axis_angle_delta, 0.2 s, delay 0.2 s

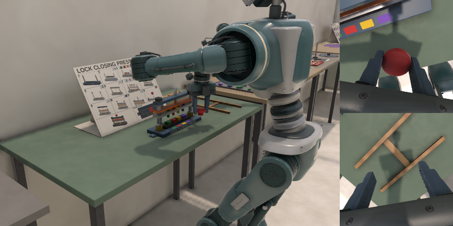R 422 -298 181, 9 15 -99, 86 -51 0, 70. L 306 6 77, 0 0 -100, -51 -86 0, 41. Base. Camera -376 1066 502, 59 -74 -33, -78 -62 0

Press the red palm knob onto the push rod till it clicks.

right position: 0.0 0.0 0.0
left position: 4.0 2.3 8.0; rotation: 0.97 0.20 0.16 0.1; gripper: 3.2
base: 0.0 0.0 0.0
